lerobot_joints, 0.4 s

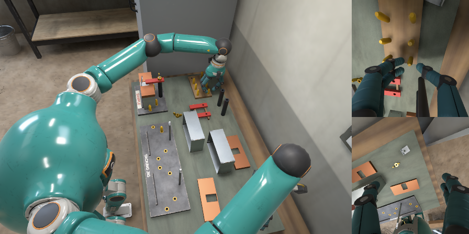R joints 127 56 -75 63 -78 105 -37, 613 -206 197, 0 0 -100, -27 -96 0, 126, tips 0 -75 146, 12 74 147, -12 74 147. L joints 112 68 -82 58 -77 96 20, 611 373 63, -11 -3 -99, 99 8 -11, 24, tips 0 21 145, 12 -20 147, -12 -20 147. Torso joints 389. Base. Camera 350 -397 854, 8 61 -79, 99 -11 1
{"right_j1.pos": 127.1, "right_j2.pos": 55.9, "right_j3.pos": -75.5, "right_j4.pos": 62.5, "right_j5.pos": -77.7, "right_j6.pos": 105.2, "right_j7.pos": -37.3, "right_grip.pos": 100, "right_thumb_x.pos": 0.0, "right_thumb_y.pos": -74.9, "right_thumb_z.pos": 145.6, "right_index_x.pos": 11.5, "right_index_y.pos": 73.6, "right_index_z.pos": 146.7, "right_middle_x.pos": -11.5, "right_middle_y.pos": 73.6, "right_middle_z.pos": 146.7, "left_j1.pos": 112.1, "left_j2.pos": 67.5, "left_j3.pos": -81.5, "left_j4.pos": 57.5, "left_j5.pos": -76.8, "left_j6.pos": 96.1, "left_j7.pos": 20.0, "left_grip.pos": 19, "left_thumb_x.pos": 0.0, "left_thumb_y.pos": 21.0, "left_thumb_z.pos": 145.4, "left_index_x.pos": 11.5, "left_index_y.pos": -20.4, "left_index_z.pos": 146.6, "left_middle_x.pos": -11.5, "left_middle_y.pos": -20.2, "left_middle_z.pos": 146.5, "t1.pos": 388.8, "forward.pos": 0.0, "left.pos": 0.0, "turn_left.pos": 0.0}

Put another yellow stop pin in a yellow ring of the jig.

{"right_j1.pos": 127.1, "right_j2.pos": 55.9, "right_j3.pos": -75.5, "right_j4.pos": 62.5, "right_j5.pos": -77.7, "right_j6.pos": 105.2, "right_j7.pos": -37.3, "right_grip.pos": 100, "right_thumb_x.pos": 0.0, "right_thumb_y.pos": -74.9, "right_thumb_z.pos": 145.6, "right_index_x.pos": 11.5, "right_index_y.pos": 73.6, "right_index_z.pos": 146.8, "right_middle_x.pos": -11.5, "right_middle_y.pos": 73.6, "right_middle_z.pos": 146.8, "left_j1.pos": 110.3, "left_j2.pos": 67.2, "left_j3.pos": -81.6, "left_j4.pos": 58.0, "left_j5.pos": -77.1, "left_j6.pos": 94.1, "left_j7.pos": 20.1, "left_grip.pos": 6, "left_thumb_x.pos": 0.0, "left_thumb_y.pos": 12.4, "left_thumb_z.pos": 145.4, "left_index_x.pos": 11.5, "left_index_y.pos": -11.9, "left_index_z.pos": 146.6, "left_middle_x.pos": -11.5, "left_middle_y.pos": -11.8, "left_middle_z.pos": 146.5, "t1.pos": 388.8, "forward.pos": 0.0, "left.pos": 0.2, "turn_left.pos": 0.0}
